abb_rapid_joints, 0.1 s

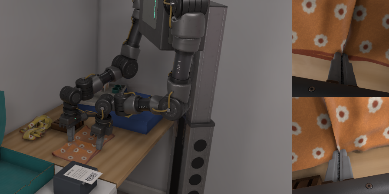R joints 12 -5 -27 67 -7 -80 -109, 439 -67 776, 0 0 -100, 60 80 0, 2. L joints -4 -2 -43 84 20 -76 -14, 322 24 777, 8 -7 -99, -61 -79 0, 2. Torso joints 945. Base. Camera 516 1399 1560, -25 -90 -36, -97 24 7
T_ROB_R: MoveAbsJ [12.3,-5.1,-27.3,66.5,-6.7,-79.6,-108.5], vmax, fine, tool0;
T_ROB_R: g_MoveTo 1.7;
T_ROB_L: MoveAbsJ [-3.6,-2.3,-42.6,84.2,19.5,-76.2,-14.3], vmax, fine, tool0;
T_ROB_L: g_MoveTo 1.7;
Set_torso [945.5];
Set_base [0.0,0.0,0.0];

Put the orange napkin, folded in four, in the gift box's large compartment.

T_ROB_R: MoveAbsJ [12.5,-5.1,-27.5,66.1,-6.6,-79.2,-108.5], vmax, fine, tool0;
T_ROB_R: g_MoveTo 0.1;
T_ROB_L: MoveAbsJ [-3.6,-2.3,-42.6,84.1,19.5,-76.2,-14.3], vmax, fine, tool0;
T_ROB_L: g_MoveTo 0.0;
Set_base [0.1,0.0,0.0];
